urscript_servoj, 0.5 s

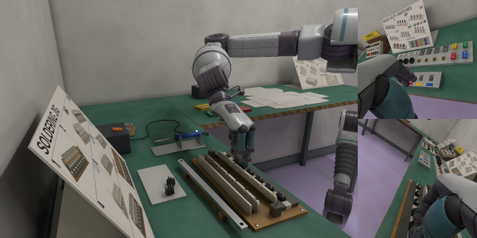R joints 89 88 -68 114 111 -37 -37, 629 -402 845, 12 14 -98, 66 73 18, 4, tips 22 41 154, 24 74 156, 9 56 79. L joints 122 30 -75 113 58 -97 77, 718 -23 1033, 0 0 -100, -100 0 0, 119, tips 22 14 152, 30 -130 154, 6 -130 154. Torso joints 341. Camera 1232 -228 1174, -80 -50 -32, -52 85 -3
servoj([1.5503, 1.5380, -1.1845, 1.9858, 1.9402, -0.6464, -0.6461]) # right
rq_move(247) # right
set_thumb([0.022, 0.041, 0.154]) # right
set_index([0.024, 0.074, 0.156]) # right
set_middle([0.009, 0.056, 0.079]) # right
servoj([2.1349, 0.5222, -1.3060, 1.9751, 1.0131, -1.6989, 1.3389]) # left
rq_move(0) # left
set_thumb([0.022, 0.014, 0.152]) # left
set_index([0.030, -0.130, 0.154]) # left
set_middle([0.006, -0.130, 0.154]) # left
set_torso([0.341])

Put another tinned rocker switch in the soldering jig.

rq_move(229) # right
set_thumb([0.022, 0.036, 0.153]) # right
set_index([0.023, 0.081, 0.155]) # right
set_middle([0.009, 0.055, 0.088]) # right
